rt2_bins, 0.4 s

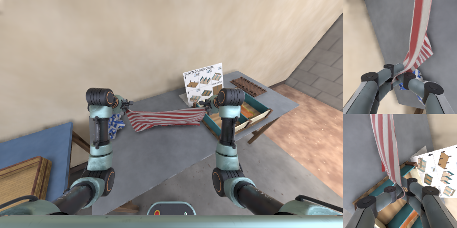R 599 -205 266, 58 7 -81, 82 1 58, 0, tips 0 -3 145, 12 4 148, -12 1 146. L 599 263 266, 58 0 -82, -82 0 -58, 0, tips 0 2 143, 12 -1 146, -12 -1 146. Base. Head 0 48. Camera 131 0 735, 67 0 -74, 0 -100 0

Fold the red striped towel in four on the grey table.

0 96 128 102 135 140 133 255 128 128 128 128 128 128 128 128 128 97 128 102 128 141 128 255 128 128 128 128 128 128 128 128 128 128 128 128 128 128
